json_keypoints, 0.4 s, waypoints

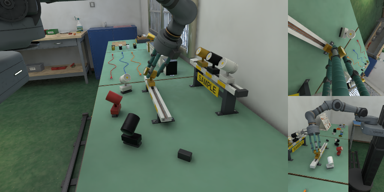R 541 445 111, -33 45 -83, -93 0 36, 46. Camera 411 -356 382, 10 90 -44, 99 -13 -5
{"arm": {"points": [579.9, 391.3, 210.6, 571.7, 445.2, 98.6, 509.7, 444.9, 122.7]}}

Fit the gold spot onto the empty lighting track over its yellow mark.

{"arm": {"points": [581.4, 388.8, 210.6, 582.4, 442.8, 95.2, 502.5, 442.5, 126.2]}}
